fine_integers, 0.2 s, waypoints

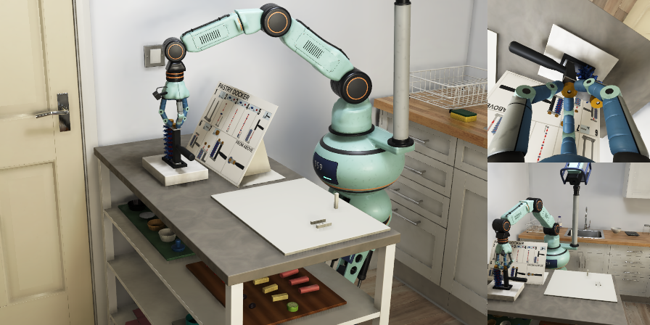R 595 -158 1051, -1 0 -100, -10 -100 0, 20, tips 0 -18 146, 16 9 146, -15 9 145. Base. Camera 1499 1942 1717, -46 -82 -33, -88 48 1
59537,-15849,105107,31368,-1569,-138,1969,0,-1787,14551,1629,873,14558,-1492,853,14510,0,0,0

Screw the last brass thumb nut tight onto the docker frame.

59546,-15851,105107,30157,-8713,-16,503,0,-903,14131,434,261,13916,-393,282,13979,0,-3,-1
